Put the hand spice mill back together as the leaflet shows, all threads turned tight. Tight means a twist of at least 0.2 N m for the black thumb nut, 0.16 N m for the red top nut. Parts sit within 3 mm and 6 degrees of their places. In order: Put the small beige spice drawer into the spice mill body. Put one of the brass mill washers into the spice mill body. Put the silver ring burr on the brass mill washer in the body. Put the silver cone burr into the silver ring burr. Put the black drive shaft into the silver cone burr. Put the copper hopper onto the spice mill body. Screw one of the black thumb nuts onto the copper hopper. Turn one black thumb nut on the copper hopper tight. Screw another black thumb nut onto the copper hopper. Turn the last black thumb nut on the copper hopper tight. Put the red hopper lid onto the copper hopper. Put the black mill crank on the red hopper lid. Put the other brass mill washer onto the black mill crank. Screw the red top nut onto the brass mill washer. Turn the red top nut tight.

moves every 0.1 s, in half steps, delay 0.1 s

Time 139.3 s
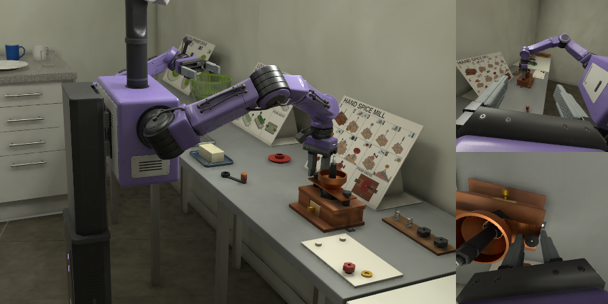C518 R573665701500600500427500568029e526581639 L483604791562507422422507438094e376632806

hold
R500498500500472500500
R500498500500428500500
R500500500500388500500
R500500500500364500500
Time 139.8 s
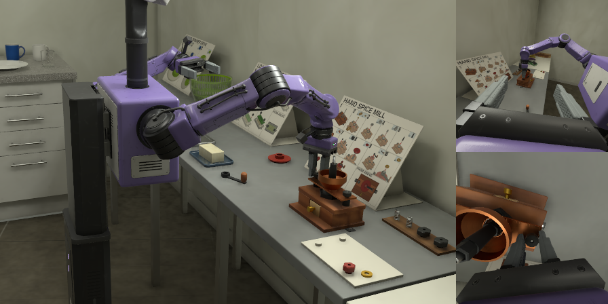C518 R573665701500600500415500553029e526581638 L483604791562507422422507438094e376632806

R500500500500356500500
R501500498500352500500
R500500500500352500500
R500500500500352500500e501504494
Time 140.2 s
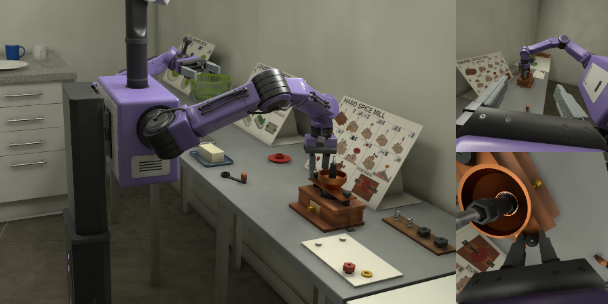C518 R573665701500600500401500488029e527583637 L483604791562507422422507438094e376632806

R500500500500352500500
R500500500500350500500
R500500500500350500500
R500500500500352500500
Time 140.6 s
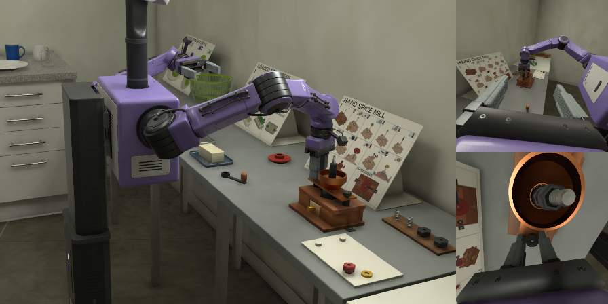C518 R573665701500600500440500420029e527584636 L483604791562507422422507438094e376632806

R500500500500352500500
R500500500500352500500
R498500499500352500500
R499500497500352500500
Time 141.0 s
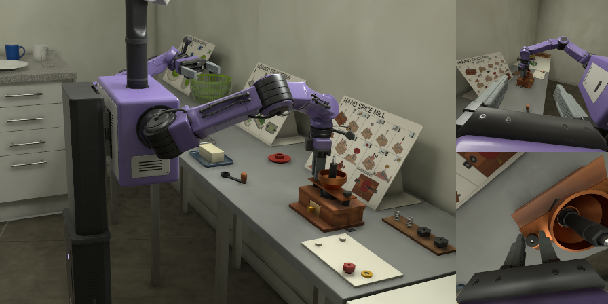C518 R573665702500600500516500401029e528585635 L483604791562507422422507438094e376632806

R500498500500352500500
R500500500500352500500
R500500500500350500500
R500500500500350500500
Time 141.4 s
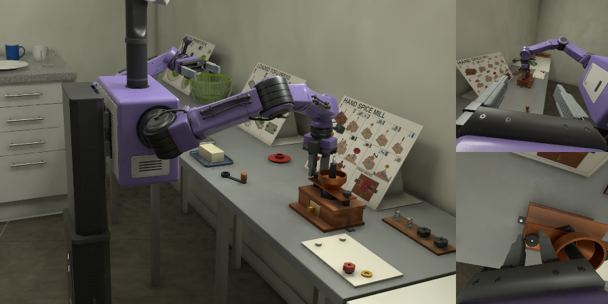C518 R573665701500600500587500452029e529587634 L483604791562507422422507438094e376632806

R500500500500350500500e500500500
R501500498500352500500
R501500498500352500500
R500500500499352502500
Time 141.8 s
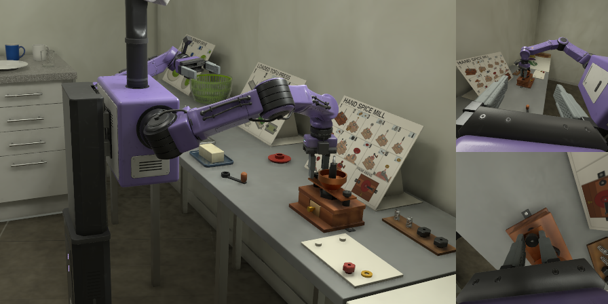C518 R573665701500600500598500520029e529587634 L483604791562507422422507438094e376632806

R500500500499352502500
R500500500500352500500
R500500500500380500500
R500500500500422500500
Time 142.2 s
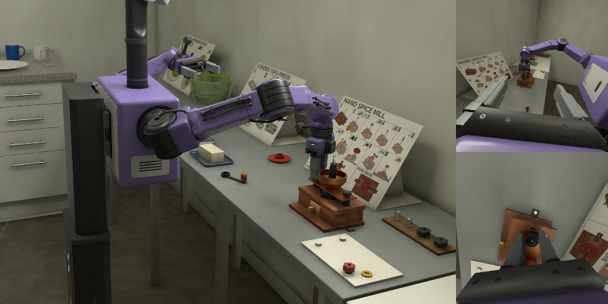C518 R573665701500600500553500585029e529588633 L483604791562507422422507438094e376632806

hold
R500498500500488500491
hold
hold
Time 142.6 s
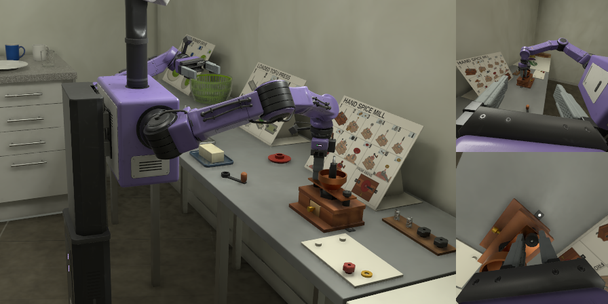C518 R573665701500600500522500598027e529588633 L483604791562507422422507438094e376632806

hold
hold
R500500500500528500493
R500500500500572500504
R500500500500614500500
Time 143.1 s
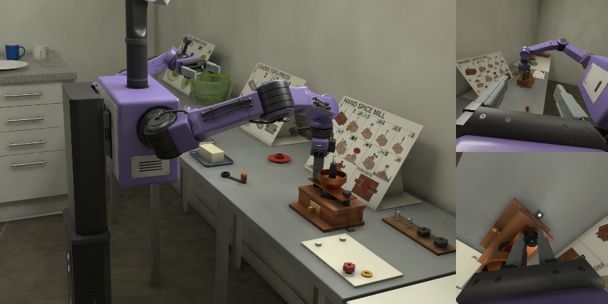C518 R573665701500600500524500597024e529588633 L483604791562507422422507438094e376632806

R500500500500638500500
R500500500500646500500e497492505
R500500500500648500500
R500500500500648500500
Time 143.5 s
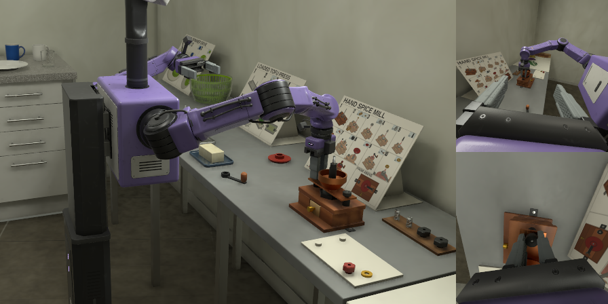C518 R573665701500600500578500563024e529588633 L483604791562507422422507438094e376632806

R500500500500648500500
R500500500500648500500
R500500500500648500500
R500500500500648500500
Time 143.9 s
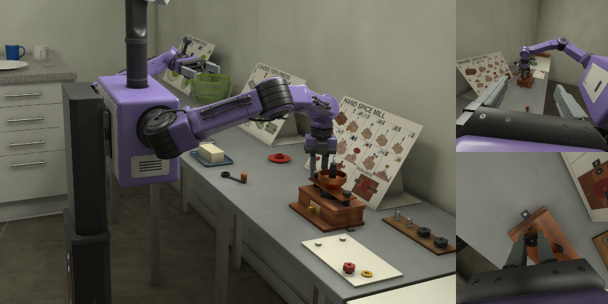C518 R573665701500600500599500487024e529587634 L483604791562507422422507438094e376632806

R500500500500648500500
R500500500500648500500e494488506
R500500500500648500500
R500500500500650500500
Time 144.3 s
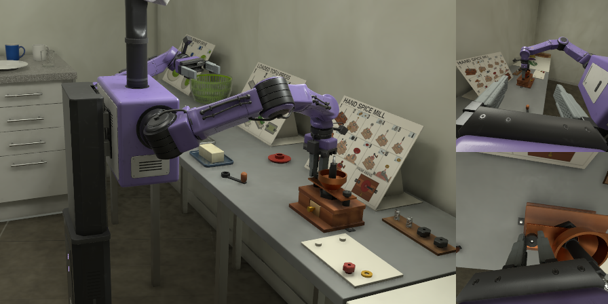C518 R573665701500600500560500420024e529586634 L483604791562507422422507438094e376632806

R500500500500650500500
R500500500500650500500
R500500500500648500500
R500500500500648500500
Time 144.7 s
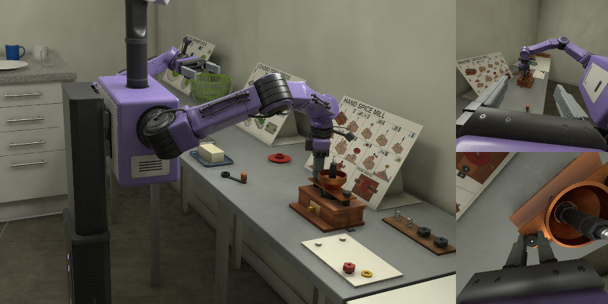C518 R573665701500600500483500401024e528585635 L483604791562507422422507438094e376632806

R500500500500648500500
R500500500500648500500
R500500500500648500500
R500500500500650500500e493486510
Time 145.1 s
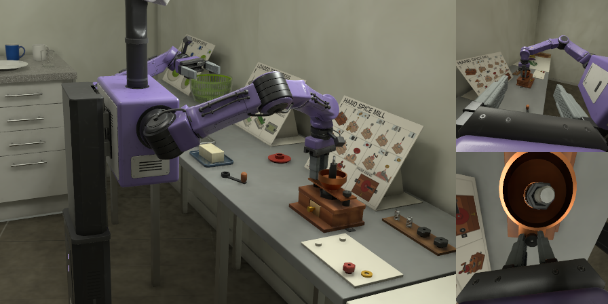C518 R573665701500600500418500443024e527584636 L483604791562507422422507438094e376632806

R500500500500650500500
R500500500500648500500
R500500500500648500500
R500500500500620500500
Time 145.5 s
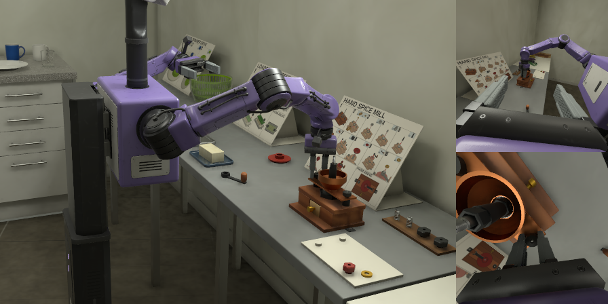C518 R573665701500600500402500521024e526582637 L483604791562507422422507438094e376632806

R500500500500578500500
hold
hold
hold
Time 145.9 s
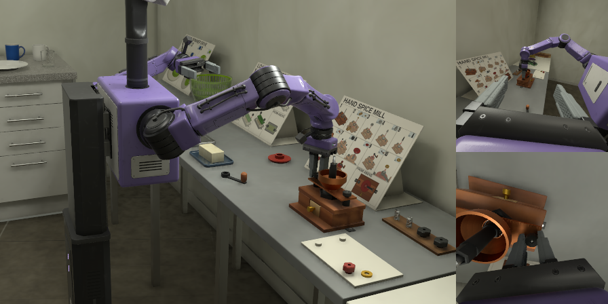C518 R573666701500600500426500567024e526581638 L483604791562507422422507438094e376632806

hold
R500500500500500500510
R500500500500500500505
hold
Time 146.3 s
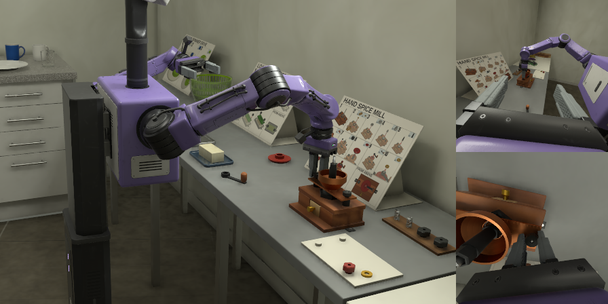C518 R573666701500600500427500568034e526581638 L483604791562507422422507438094e376632806

hold
R498500499500490500500
R498498499500452500500
R500498500500410500500
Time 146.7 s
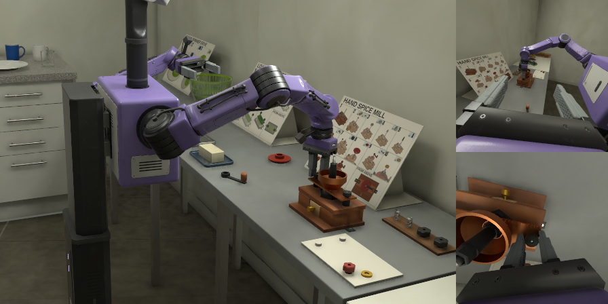C518 R573666701500600500425500566029e526581638 L483604791562507422422507438094e376632806

R501500498500376500500
R501500498500362500500
R501500498500356500500
R500500500498356499500
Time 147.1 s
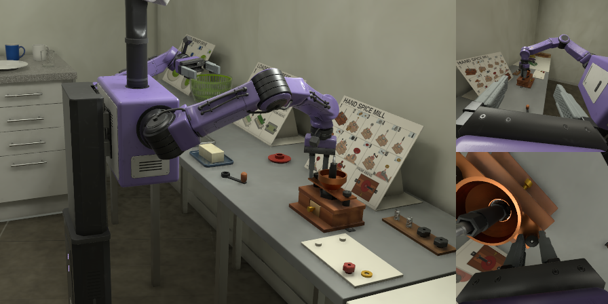C518 R573665701500600500400500510029e527582637 L483604791562507422422507438094e376632806

R500500500500356500500
R500500500500356500500
R500500500500356500500
R500500500500354500500e501502498
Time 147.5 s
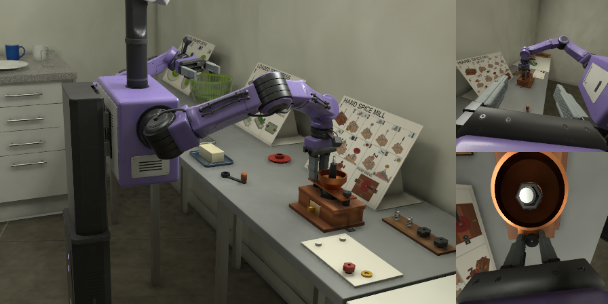C518 R573665701500600500423500437029e528584636 L483604791562507422422507438094e376632806

R500500500500354500500
R500500500500354500500
R500500500500356500500
R500500500500356500500
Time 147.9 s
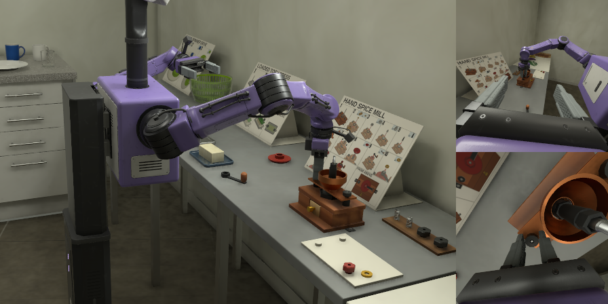C518 R573665701500600500491500400029e528585635 L483604791562507422422507438094e376632806

R500500500500356500500
R500500500500356500500
R500498500500354500500
R500500500500354500500
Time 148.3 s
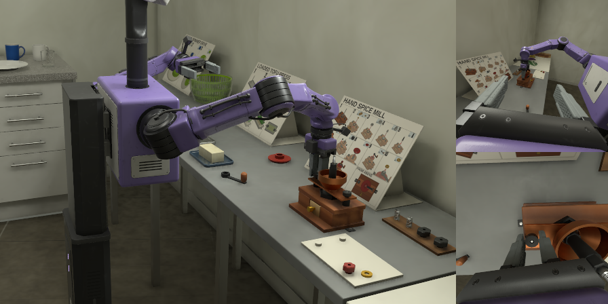C518 R573665701500600500571500429029e529586634 L483604791562507422422507438094e376632806

R500500500500354500500
R500500500500356500500
R498500499500356500500
R500500500500356500500
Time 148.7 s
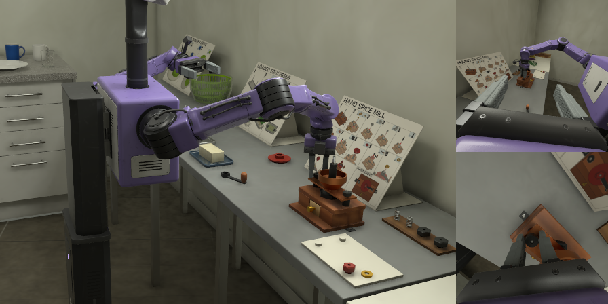C518 R573665701500600500600500491029e529587634 L483604791562507422422507438094e376632806

R501500498500356500500
R500500500499366502500
R500500500500404500500
R500500500500446500500
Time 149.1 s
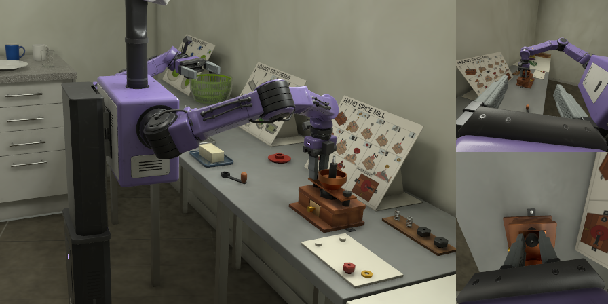C518 R573665701500600500579500562029e529588633 L483604791562507422422507438094e376632806

R500500500500478500500
R501498498500494500491
hold
hold
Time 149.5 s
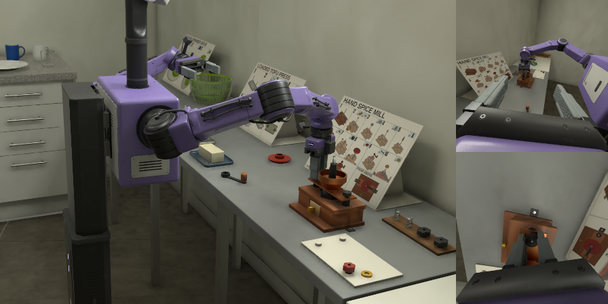C518 R573665701500600500568500574025e529588633 L483604791562507422422507438094e376632806

R500500500500500500493
R500500500500510500500
R500500500500550500504e497494505
R500500500500592500500
R500500500500626500500
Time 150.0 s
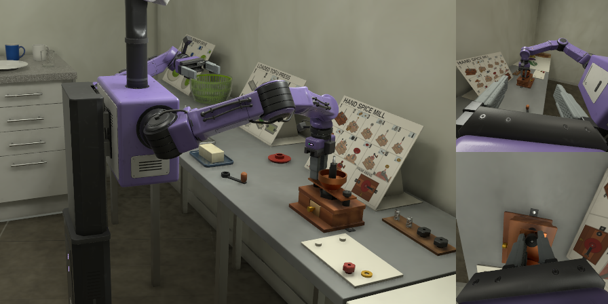C518 R573665701500600500572500569024e529588633 L483604791562507422422507438094e376632806

R500500500500642500500
R500500500500646500500
R500500500500648500500
R500500500500648500500
